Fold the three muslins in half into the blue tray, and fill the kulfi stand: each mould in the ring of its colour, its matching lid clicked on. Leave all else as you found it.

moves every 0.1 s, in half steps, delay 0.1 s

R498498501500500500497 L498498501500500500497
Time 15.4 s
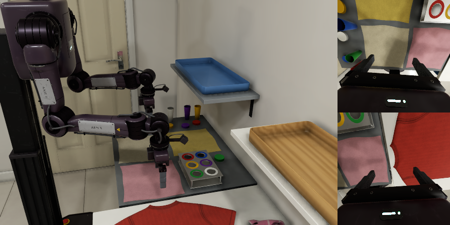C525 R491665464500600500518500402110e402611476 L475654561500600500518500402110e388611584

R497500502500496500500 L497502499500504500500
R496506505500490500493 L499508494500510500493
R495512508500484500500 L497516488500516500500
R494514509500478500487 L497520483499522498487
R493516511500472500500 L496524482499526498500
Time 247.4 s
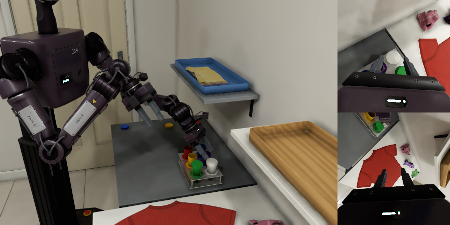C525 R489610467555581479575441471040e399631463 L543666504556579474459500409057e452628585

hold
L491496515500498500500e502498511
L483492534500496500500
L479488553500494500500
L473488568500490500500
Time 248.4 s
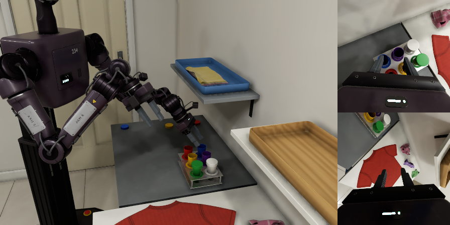C525 R489610468555581479576441471040e399631463 L534664528559579481470500405057e440632602

L475502586500486500504
L475504586501488502500
L478504586503488501500
L478504586502486499500e462490545
L479506588500486500500e461488543
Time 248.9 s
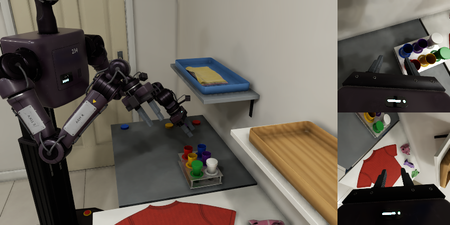C525 R489610468555581479576441471040e399631463 L528665552560579488481500402061e426632615

L482506589500486500500
L482506589500486500500
L483508588500486500500
L485512587500486500500
L488516587500486500500
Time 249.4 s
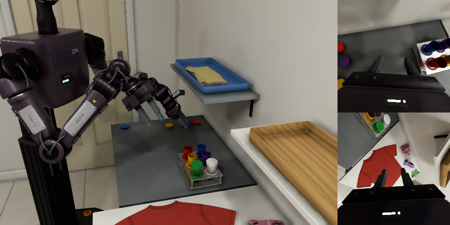C525 R489610468555581479575441472040e399632463 L523668577561579496494500400061e414628625

L490520588502484499500
L492522587502484499500
L494524586500486500500e481484519
L496526585500486500500
L497530584500486500500
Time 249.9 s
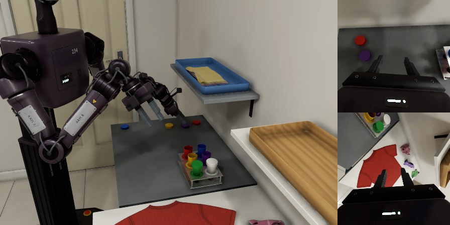C525 R489610468555581479575441472040e399632463 L521674601562579505508500400061e405624631

L498532585500486500500
L501530582502486499500
L500526568502486499500
L499522557500488500500
L498516539
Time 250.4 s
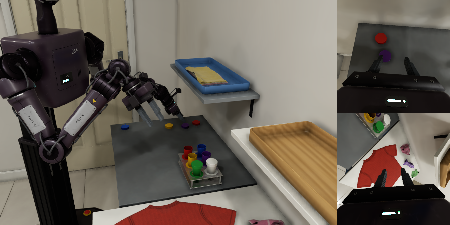C525 R489610468555581479575441472040e399632463 L521682623560579513521500402061e402622633

L498508524502496499500
L498502513
hold
hold
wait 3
L498496497
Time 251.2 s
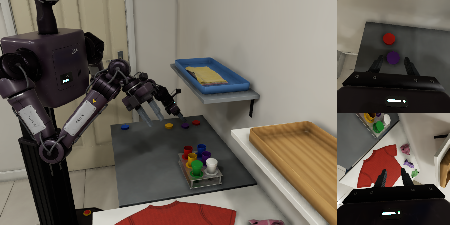C525 R489610468555581479576441471040e399632463 L522685630560579515525500403061e402622633

hold
hold
hold
L502506499e511498503
L504514500e515498502
L505518501
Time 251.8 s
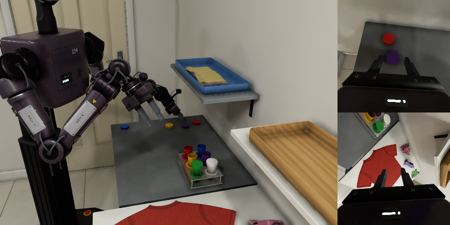C525 R489610468555581479575441472040e399632463 L522686629560579515525500403061e403622633

L507520503500500500500
L505522501
L505522501
L505524501
L508522502
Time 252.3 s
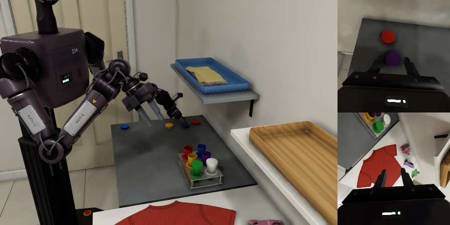C525 R489610468555581479576441472040e399631463 L524692630560579515525500403061e406623632

L505516501
L502510499
L500504500
hold
L497498499
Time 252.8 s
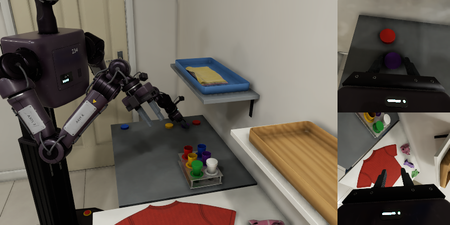C525 R489610468555581479576441472040e399631463 L526697630560579515525500403061e408624631

L497498499500500500494
hold
hold
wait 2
L497498499500500500494
hold
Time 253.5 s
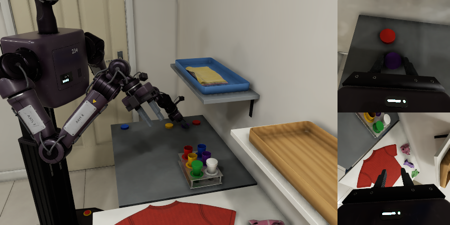C525 R489610468555581479576441472040e399631463 L526697630560579515525500403055e408624631

L497498499500500500494
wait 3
L499498498500500500494
hold
hold
L500480496
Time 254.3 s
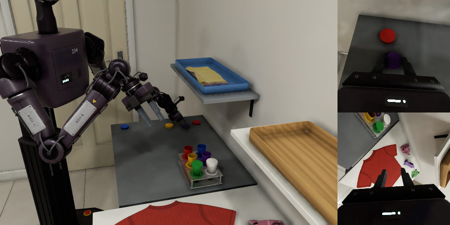C525 R489610468555581479575441472040e399631463 L526697630560579515525500403048e409624631

L503462489
L500450469500504500500
L493448450500508500500
L484452432500512500500
L480458421500516500500e490496504
